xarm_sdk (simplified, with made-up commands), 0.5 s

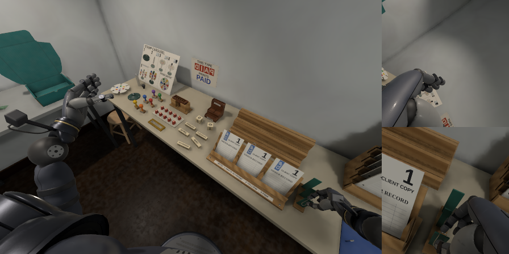R 413 -380 81, 10 29 -95, 92 -40 -3, 5, tips 15 33 124, 15 61 126, 7 44 74, -10 40 66, -21 39 60. L 431 404 438, 83 -53 16, -51 -85 -13, 96, tips 15 12 123, 21 -106 124, 4 -106 125, -13 -107 122, -28 -104 102. Camera 126 22 683, 65 19 -74, 28 -96 0
right.set_servo_cartesian([412.6, -379.7, 81.2, -178.4, -18.0, 65.8])
right.set_gripper_position(42)
right.move_thumb(15.0, 32.6, 124.2)
right.move_index(15.4, 61.0, 125.5)
right.move_middle(6.5, 43.6, 74.3)
right.move_ring(-9.8, 40.2, 65.7)
right.move_little(-21.5, 39.0, 59.6)
left.set_servo_cartesian([430.6, 404.4, 438.1, -38.7, -77.9, -172.8])
left.set_gripper_position(850)
left.move_thumb(15.0, 12.0, 123.1)
left.move_index(21.1, -105.6, 124.2)
left.move_middle(4.0, -106.2, 125.3)
left.move_ring(-12.6, -106.9, 121.5)
left.move_little(-28.1, -104.4, 102.2)

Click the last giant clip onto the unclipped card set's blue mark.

right.set_servo_cartesian([412.8, -380.0, 81.1, -178.5, -17.9, 65.8])
right.set_gripper_position(0)
right.move_thumb(15.0, 38.2, 124.2)
right.move_index(16.3, 54.4, 125.6)
right.move_middle(6.4, 43.7, 73.8)
right.move_little(-21.1, 39.0, 59.2)
left.set_servo_cartesian([430.5, 404.5, 438.1, -38.6, -77.9, -173.0])
